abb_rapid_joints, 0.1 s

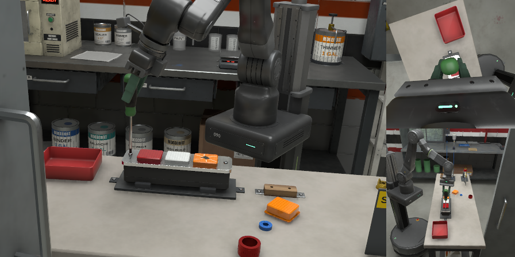R joints -11 32 84 -27 62 92, 593 -41 234, 15 -37 -92, -93 -37 0, 32. Torso joints 527. Base. Camera 1318 695 546, -75 -56 -36, -62 79 5
MoveAbsJ [-11.4,32.0,84.3,-26.5,62.1,91.9], vmax, fine, tool0;
g_MoveTo 32.5;
Set_torso [526.8];
Set_base [0.0,0.0,0.0];

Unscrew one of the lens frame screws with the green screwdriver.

MoveAbsJ [-9.5,28.3,90.1,-24.0,50.0,64.3], vmax, fine, tool0;
g_MoveTo 0.0;
Set_base [0.0,0.1,0.0];
